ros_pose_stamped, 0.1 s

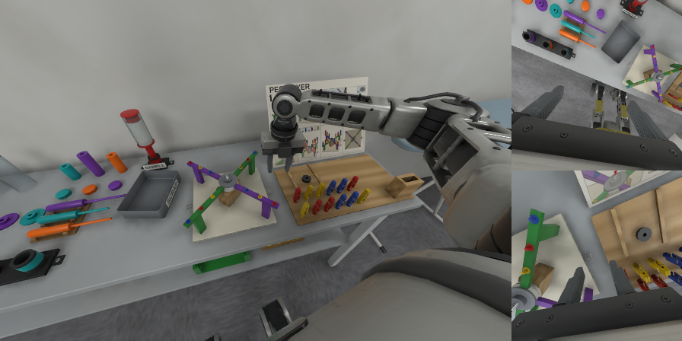R 437 -255 105, 0 0 -100, -32 -95 0, 44. L 437 230 425, 0 0 -100, 0 -100 0, 110. Base. Head -24 45. Camera 114 -33 477, 65 -29 -71, -41 -91 0
right_pose: {position: {x: 0.4371, y: -0.2552, z: 0.1051}, orientation: {x: -0.986, y: 0.164, z: 0.000, w: 0.001}}
right_gripper: {position: 0.0441}
left_pose: {position: {x: 0.4373, y: 0.2298, z: 0.4245}, orientation: {x: 1.000, y: 0.000, z: 0.000, w: 0.000}}
left_gripper: {position: 0.1100}
base: {forward: 0.0000, left: 0.0000, turn_left: 0.000}
head: {pan: -0.419, tilt: 0.784}

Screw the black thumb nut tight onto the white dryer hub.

right_pose: {position: {x: 0.4304, y: -0.3047, z: 0.0871}, orientation: {x: -0.991, y: 0.134, z: 0.000, w: 0.001}}
left_pose: {position: {x: 0.4372, y: 0.2296, z: 0.4246}, orientation: {x: 1.000, y: 0.000, z: 0.000, w: 0.000}}
base: {forward: 0.0001, left: 0.0000, turn_left: 0.000}
